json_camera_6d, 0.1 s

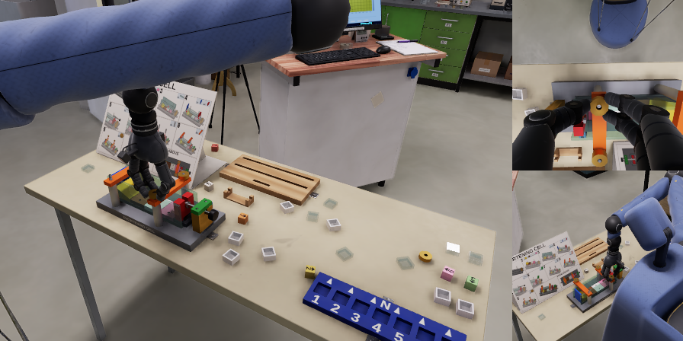R -265 54 1017, -2 84 55, -81 -33 48, 19, tips 0 -22 176, 15 20 177, -15 19 178. Base. Camera 727, 2 -85 -53
{"arm": {"position": [-0.265, 0.054, 1.017], "rotation": [-0.583, 0.435, -0.686, -0.812, -0.333, 0.479], "gripper": 0.019, "thumb": [0.000, -0.022, 0.176], "index": [0.015, 0.020, 0.177], "middle": [-0.015, 0.019, 0.178]}, "base": [0.000, 0.000, 0.000]}

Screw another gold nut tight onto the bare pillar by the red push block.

{"arm": {"position": [-0.267, 0.055, 1.017], "rotation": [-0.854, 0.275, -0.442, -0.520, -0.473, 0.711], "gripper": 0.004, "thumb": [0.000, -0.011, 0.173], "index": [0.015, 0.012, 0.175], "middle": [-0.015, 0.010, 0.175]}, "base": [0.000, 0.000, 0.000]}
